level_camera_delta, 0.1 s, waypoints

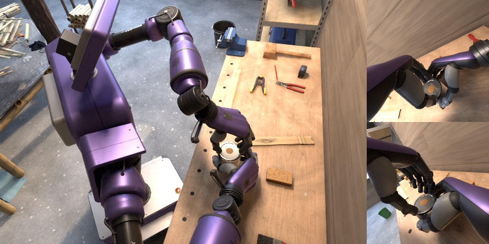R 135 1006 599, -29 50 81, 94 0 34, 96, tips 27 19 218, 36 139 220, 7 143 219, -22 142 213, -48 156 191. L 138 940 590, 1 100 0, -100 1 -3, 71, tips 26 -31 218, 36 -129 219, 7 -126 219, -22 -119 213, -48 -121 191. Camera 1086, -6 78 63, 100 8 0

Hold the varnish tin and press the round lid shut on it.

R500499500501500500485t501529497i500484498m500492498r500496500l500501499 L498503499500500502497t500498499i500501500m500506500r500508500l500506500
